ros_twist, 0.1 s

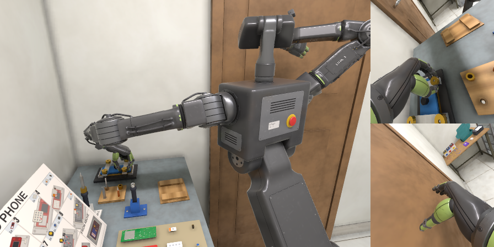R 216 -383 586, 82 -55 -14, -57 -80 -20, 96, tips 15 -12 123, 21 106 124, 4 106 125, -13 107 122, -28 104 102. L 421 437 58, 1 -1 -100, 14 99 -1, 21, tips 14 -28 124, 24 -64 125, 6 -65 125, -10 -40 66, -21 -39 60. Base. Camera -529 609 578, 84 -45 -32, -48 -88 -2

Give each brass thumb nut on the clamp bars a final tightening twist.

right_twist: {linear: {x: 0.001, y: 0.007, z: 0.002}, angular: {x: 0.00, y: 0.00, z: 0.00}}
right_gripper: {position: 0.096}
right_thumb: {thumb_x: 0.000, thumb_y: 0.000, thumb_z: 0.000}
right_index: {index_x: 0.000, index_y: 0.000, index_z: 0.000}
right_middle: {middle_x: 0.000, middle_y: 0.000, middle_z: 0.000}
right_ring: {ring_x: 0.000, ring_y: 0.000, ring_z: 0.000}
right_little: {little_x: 0.000, little_y: 0.000, little_z: 0.000}
left_twist: {linear: {x: 0.000, y: 0.005, z: -0.005}, angular: {x: -0.04, y: 0.02, z: -0.58}}
left_gripper: {position: 0.004}
left_thumb: {thumb_x: -0.010, thumb_y: 0.022, thumb_z: 0.010}
left_index: {index_x: -0.001, index_y: -0.011, index_z: 0.009}
left_middle: {middle_x: 0.000, middle_y: -0.016, middle_z: 0.009}
left_ring: {ring_x: 0.000, ring_y: 0.000, ring_z: 0.000}
left_little: {little_x: 0.000, little_y: 0.000, little_z: 0.000}
cmd_vel: {linear: {x: 0.000, y: 0.000}, angular: {z: 0.00}}
